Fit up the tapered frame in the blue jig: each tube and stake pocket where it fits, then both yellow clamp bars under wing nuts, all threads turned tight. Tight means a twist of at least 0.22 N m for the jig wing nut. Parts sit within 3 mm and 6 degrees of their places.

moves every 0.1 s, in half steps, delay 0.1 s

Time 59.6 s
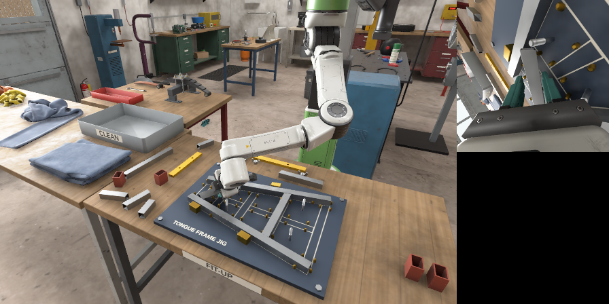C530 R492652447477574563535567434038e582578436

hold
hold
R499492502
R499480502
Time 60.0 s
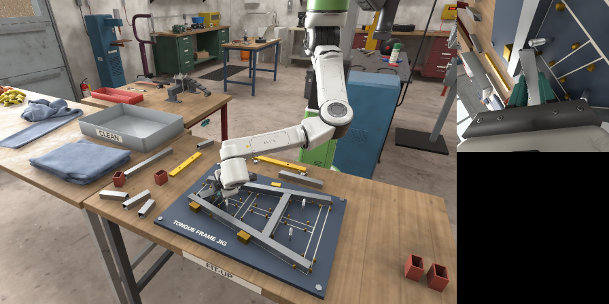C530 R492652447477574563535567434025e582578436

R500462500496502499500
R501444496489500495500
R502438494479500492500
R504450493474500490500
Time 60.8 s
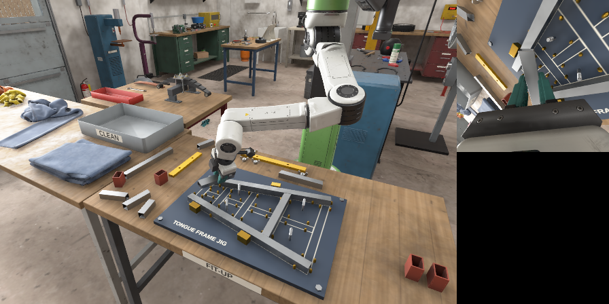C530 R493637445486591540542542420025e585563429

R503494490471484485500
R502498492473480484500
R502500492475476485500
R502500492477474487500
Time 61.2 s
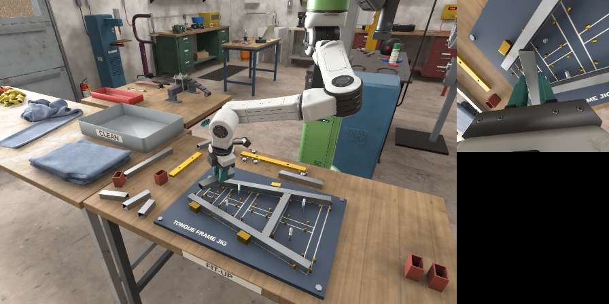C530 R493636443493598519556520420025e581556427

R502498494479470488500e483496501
R503498497482466491500
R503500497486464492500
R501498496491462495500
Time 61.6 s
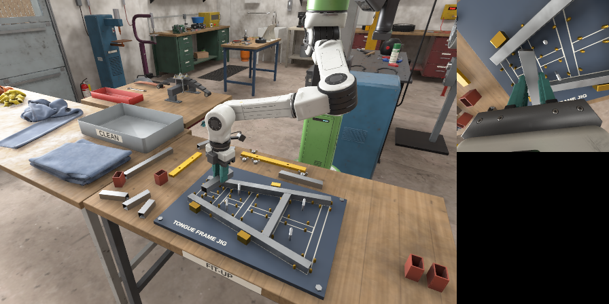C530 R494636442498600504574504433025e577555427

R499498498494462498500
R501498498498460499500
R501498498500460500500
R501498498500460500500
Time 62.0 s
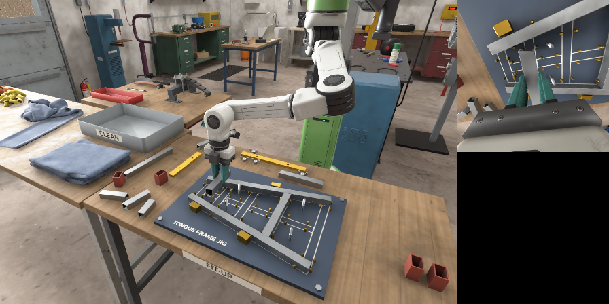C530 R494636441500600500590500456025e576556428

R502498499500460500500
R502498499500460500500
R500498500500460500500
R498498499500460500500
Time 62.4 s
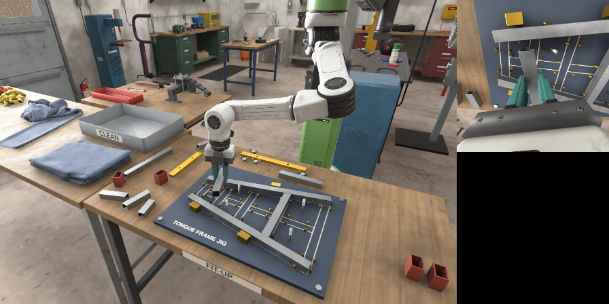C530 R494636441500600500599500483025e577558428

R500498500500460500500e503518505
R501498498498460499500
R501500498500460500500
R501498498500460500500
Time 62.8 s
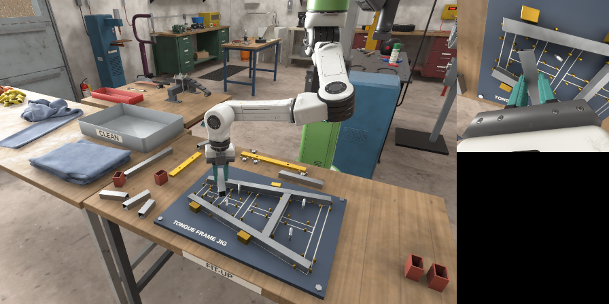C530 R494636441500600500600500509025e578561429

R501498498500460500500
R500498500500460500500
R500498500500460500500
R501498498500460500500
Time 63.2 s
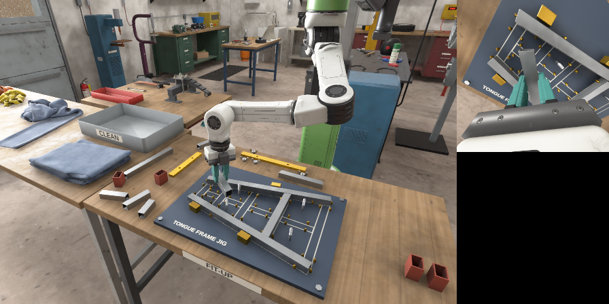C530 R494636440500600500591500541025e578563430

R501498498500462500500
R501498498500460500500e502520507
R500498500500460500500
R502500501500460500500
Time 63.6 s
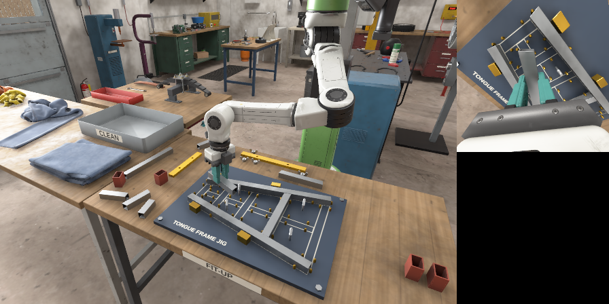C530 R494636440500600500578500562025e579566431

R501498498498460499500
R501498498498460499500
R500498500500460500500
R500498500500460500500
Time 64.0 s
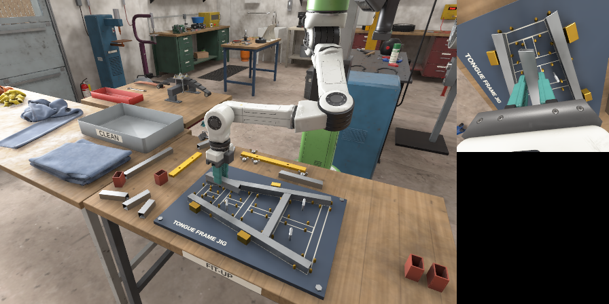C530 R494636440500600500554500584025e579569432

R501498498500460500500
R501498498500460500500
R501498498500460500500
R500498500500462500500
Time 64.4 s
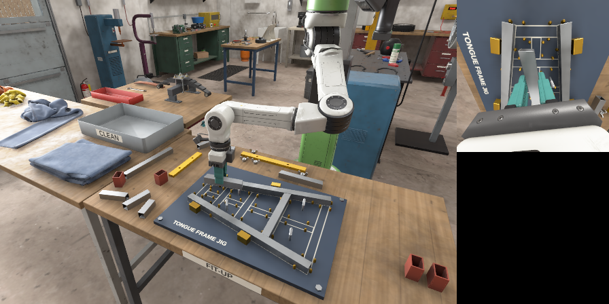C530 R494636439500600500528500596025e580572433

R500498500500462500500
R500498500500460500500e501520511
R500498500500460500500
R500500500500460500500
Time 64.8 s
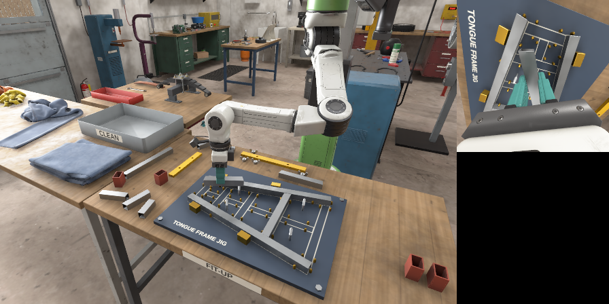C530 R494636439500600500499500600025e580575435

R501498498500460500500
R501498498500460500500
R500498500501460498500
R500498500501460498500
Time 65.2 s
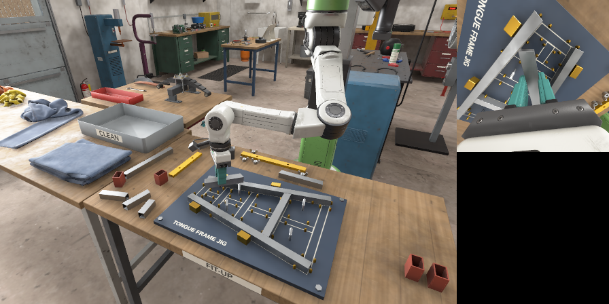C530 R494637439500600500471500596025e580578436

R500498500498460499500
R501498502498460499500
R499498502500460500500
R500498500500460500500
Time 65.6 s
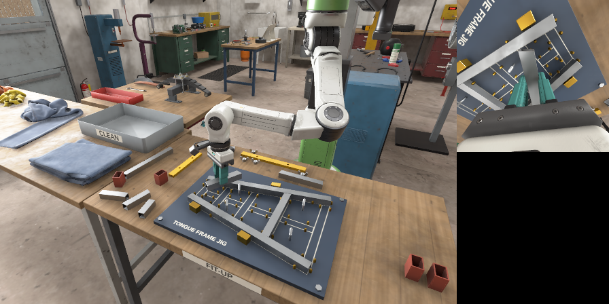C530 R494636439500600500444500583025e580581438

R500500500500460500500e500522515
R499500502500460500500
R499506502500462500500
R502518501500464500500
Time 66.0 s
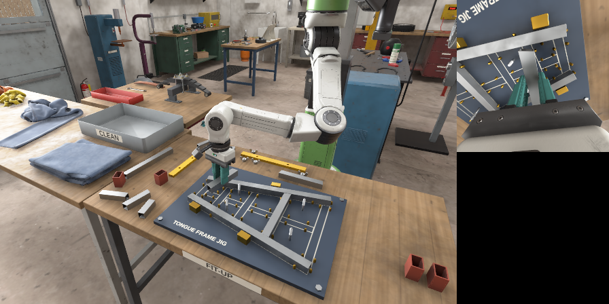C530 R494637439500600500423500564025e580585441

R500530500500470500500
R500540500500480500500
R500536500
R502522501500498500500
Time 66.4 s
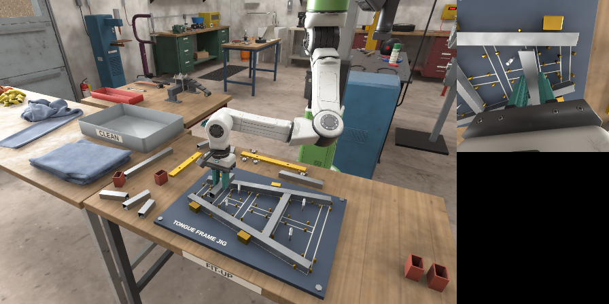C530 R494644439500600500413500548025e580589444

R500506500
R500500500
hold
hold
hold
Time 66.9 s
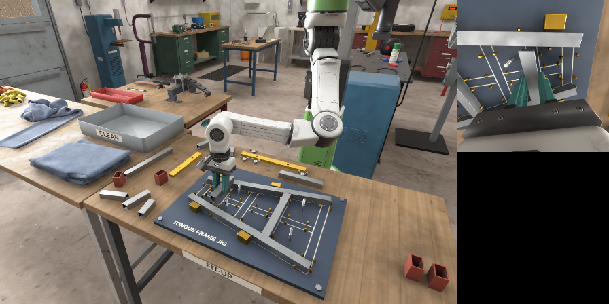C530 R494646439500600500412500548025e580591445

R500504500
R500512500
R500516500
R498514501
R497512503
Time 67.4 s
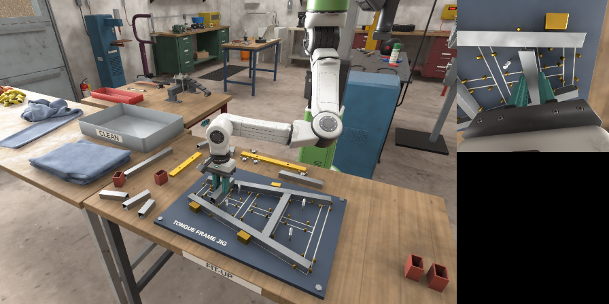C530 R494648439500600500412500548025e580591445

R494508505
R494506505
R495506503
R498510501
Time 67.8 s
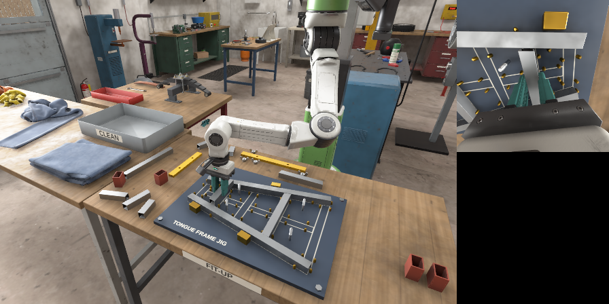C530 R493650439500600500412500548025e579592446

R500514500
R500516500
R500516500
R500510500
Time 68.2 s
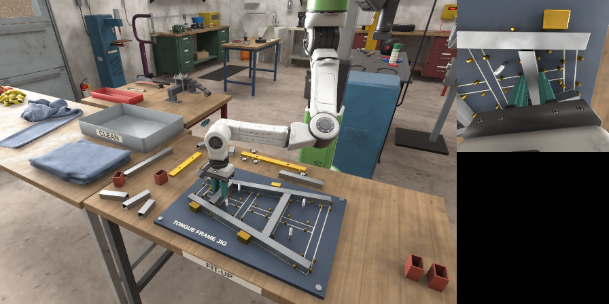C530 R493653440500600500412500548025e578593447

R499504502
R500500500
hold
hold
R500502500500500500515
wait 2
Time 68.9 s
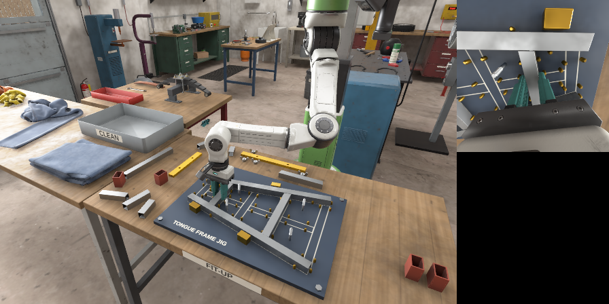C530 R493655440500600500412500548025e578593447

hold
hold
hold
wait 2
R499488502
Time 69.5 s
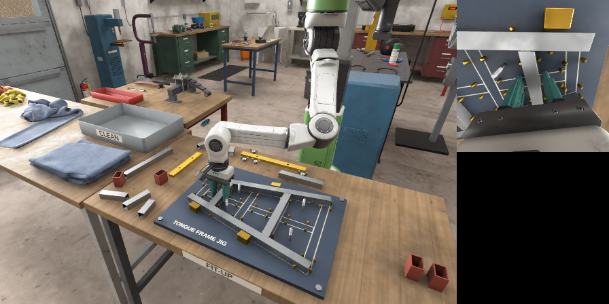C530 R493655440500600500412500548040e578593447

R501476502
R500454500
R501438498
R501434498
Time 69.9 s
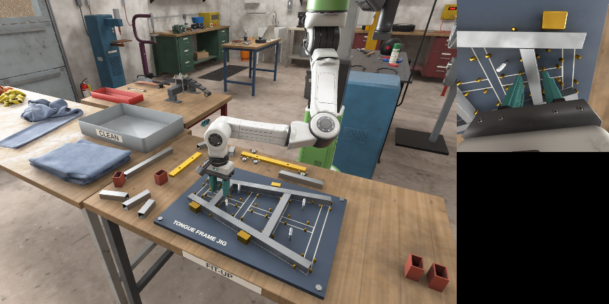C530 R493649440500600500412500548040e578592446

R502440501
R500456500
R499472502
hold
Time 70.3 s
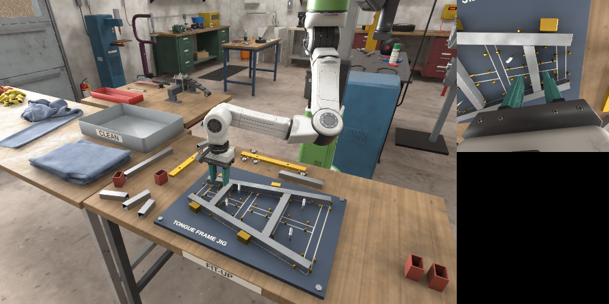C530 R493638440500600500412500548040e578588443

R500496500
hold
hold
hold
B500497500
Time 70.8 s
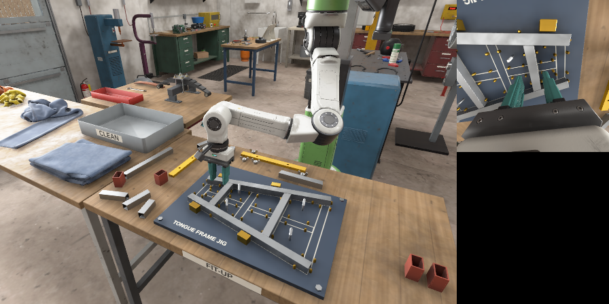C530 R493637440500600500412500548040e578587442

B501489500
B503478500
B505467500
B506457500
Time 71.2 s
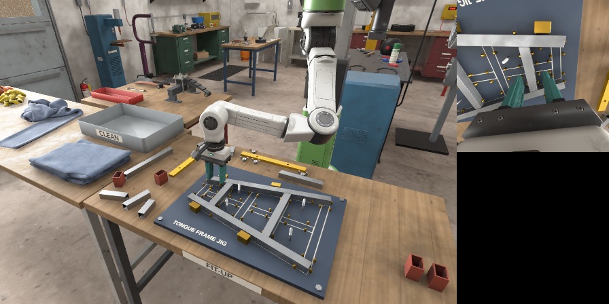C530 R490637441500600500412500548040e574587444

B507448500
B508442500
B509438500
B509436500
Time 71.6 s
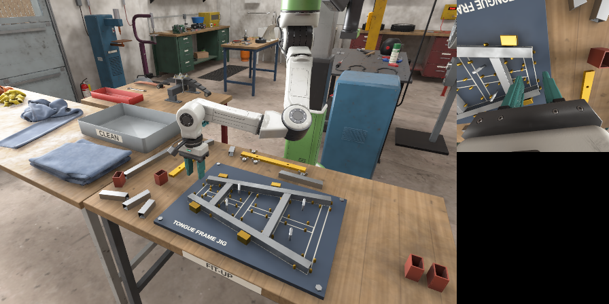C530 R471637448500600500412500548040e553587452

B509437500
B508440500
B508445500
B507451500
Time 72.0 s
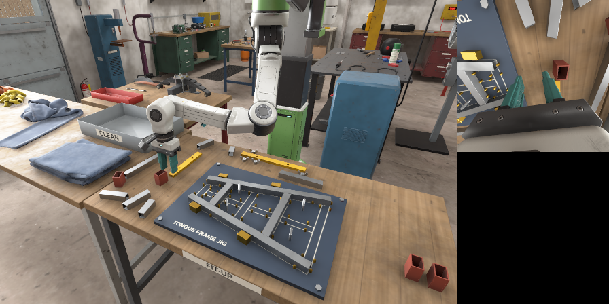C530 R445637458500600500412500548040e527587462

B505460500
B504471500
B503483500
hold
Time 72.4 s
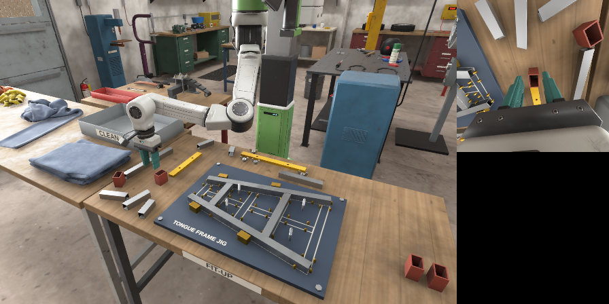C530 R426637466500600500412500548040e511587468

hold
R507498506500502500506 B500500500
R513500514500506500500
R521500527500512500500e523494492
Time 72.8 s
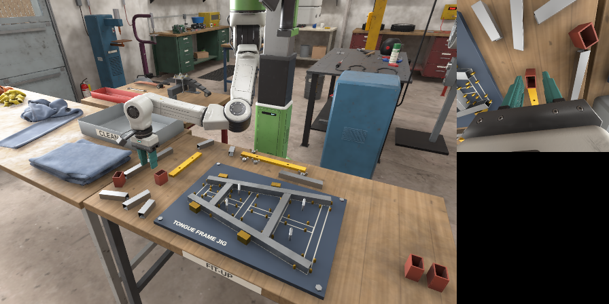C530 R424637466500600500412500548040e510587469

R530502534500514500500e531486486
R528510531500512500500e528492491
R521518523500510500500
R509516511
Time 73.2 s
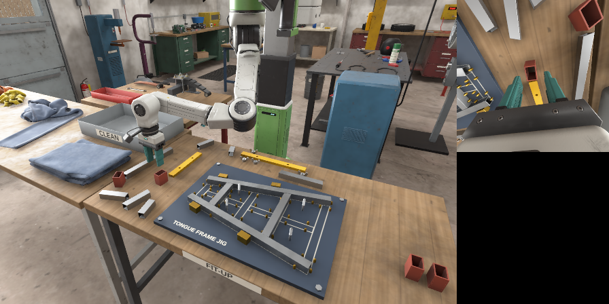C530 R429638472500600500417500556046e515586467

R503510503
R500504500
hold
hold
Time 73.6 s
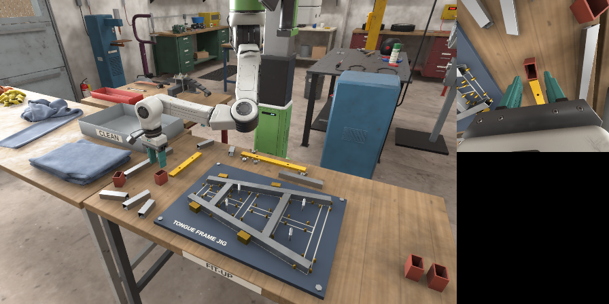C530 R431640473500600500418500558046e516587468

R500500500
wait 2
R503510497
R506522495
R506540495500502500500
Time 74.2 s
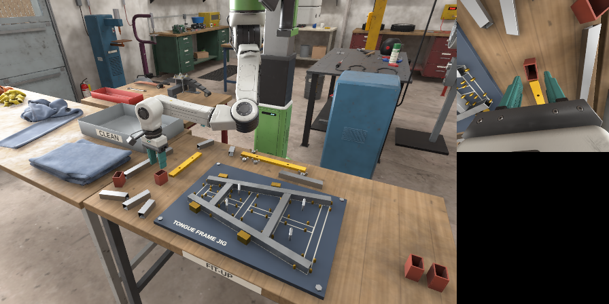C530 R431642473500600500418500558046e516587468

R503552497
R502550499
R502540501
R500524500
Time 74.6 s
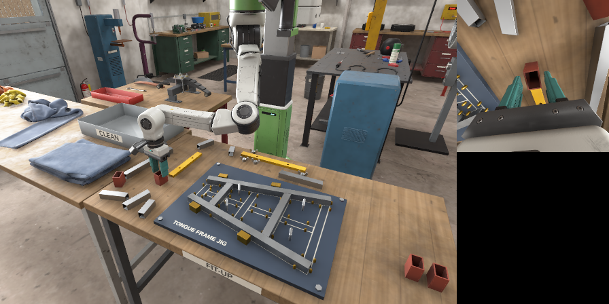C530 R432652472500600500419500559046e517590470

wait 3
R500500500500500500460
R500500500500500500460
R500500500500500500460
hold
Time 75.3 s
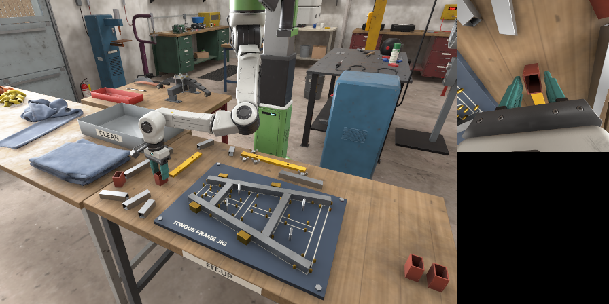C530 R432654472500600500419500559046e517591471

hold
R502498501500500500461
hold
R500498500
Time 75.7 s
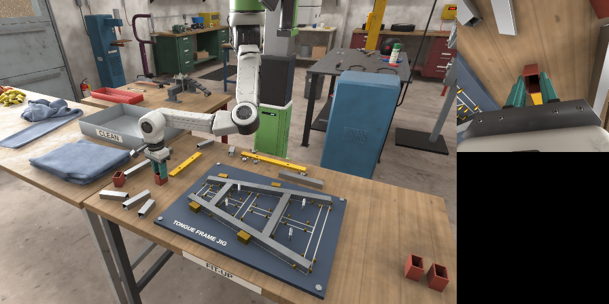C530 R432654472500600500419500559030e517591471

R500492500
R500480500
R502456501500502500500
R506430500
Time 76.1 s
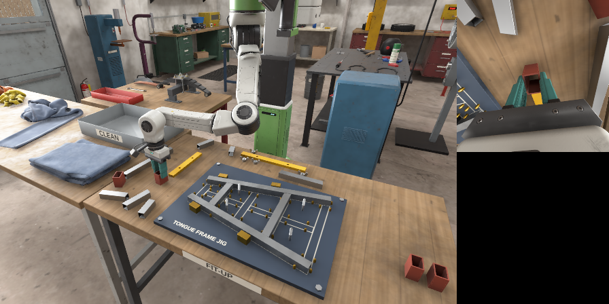C530 R432652472500600500419500559030e517591470

R528418496500508500500
R557420490500518500500
R583440487500526500500
R601466483500532500500e599480496
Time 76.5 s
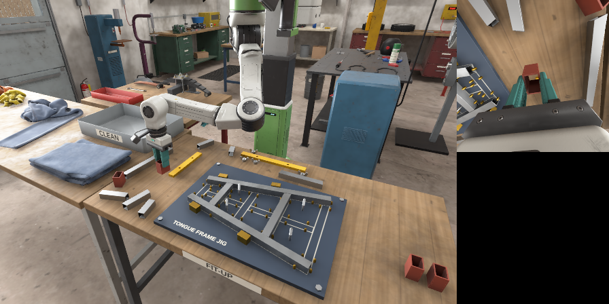C530 R438638471500600500423500564030e523585466

R611486482501534498500e608484507
R613496483501534498500
R613498483501536498500
R613500483501536498500
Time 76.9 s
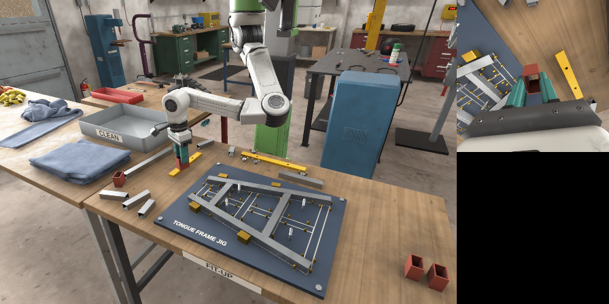C530 R459633468500600500440500580030e545581467

R614500481502534499500
R611500482502534501500
R611498482500534500500
R611498482500536500500e598454551
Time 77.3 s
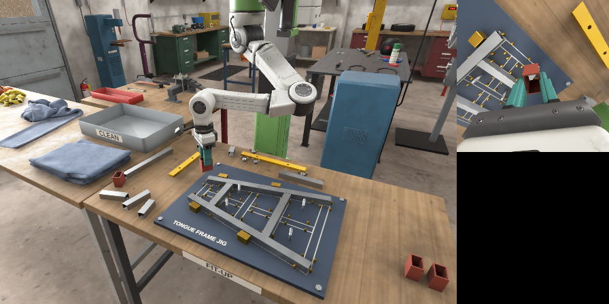C530 R482633464500600500462500592030e568572472

R612498480501536498500
R611498482500534500500
R611498482500534500500
R611500482500534500500
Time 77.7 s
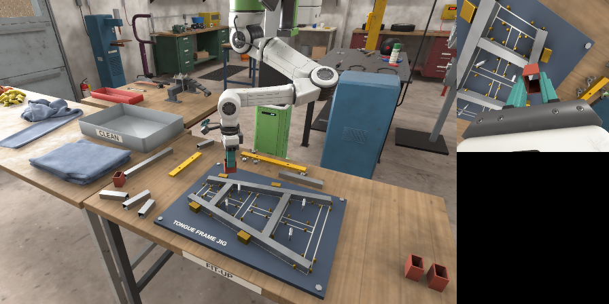C530 R506633460500600500486500599030e587562484

R612500480501536498500
R611500482501536498500e553448561
R607506483500534500500e545458561
R600516485500530500500
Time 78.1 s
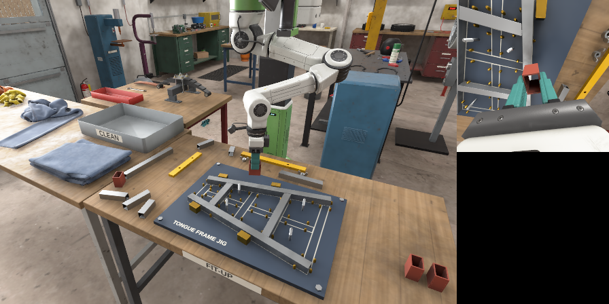C530 R529633457500600500511500599030e601550496

R581526486501526498500
R553532490501518498500
R528530496500510500500
R511518499
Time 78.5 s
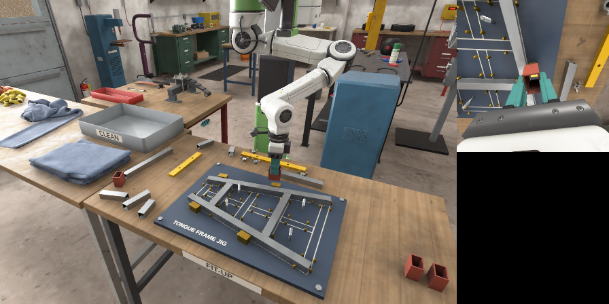C530 R546638454501600500529499596030e605545504

hold
R498500499
hold
hold
R498506499
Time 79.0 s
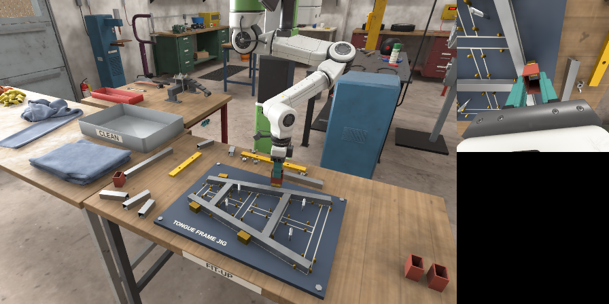C530 R547641454500600500530500595030e606546505

R498512499498500499500
R500514500
R499512502
R500512500
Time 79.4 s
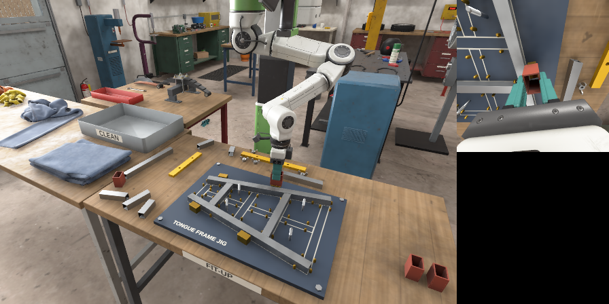C530 R547644454501600499530500595030e605548505

R500514500
R501516498
R500520500
R500520500
